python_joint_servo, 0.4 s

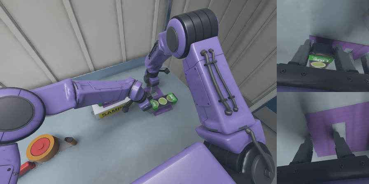R joints 130 3 -11 92 22 -44 -92, 532 -336 18, 0 0 -100, -100 8 0, 50. L joints 115 -20 55 77 132 39 143, 399 -243 55, -3 -43 -90, 100 -8 0, 57. Torso joints 745. Base. Camera 119 -35 605, 56 -29 -78, -46 -89 0
right.servo_j([2.261, 0.055, -0.198, 1.608, 0.388, -0.770, -1.604])
right.gripper.move(0.050)
left.servo_j([2.009, -0.343, 0.952, 1.344, 2.310, 0.688, 2.488])
left.gripper.move(0.057)
torso.move(0.745)
base.move(0.000, 0.000, 0.000)

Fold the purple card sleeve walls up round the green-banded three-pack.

right.servo_j([2.239, 0.058, -0.196, 1.591, 0.387, -0.774, -1.599])
right.gripper.move(0.061)
left.servo_j([1.989, -0.349, 0.940, 1.339, 2.306, 0.670, 2.492])
left.gripper.move(0.040)
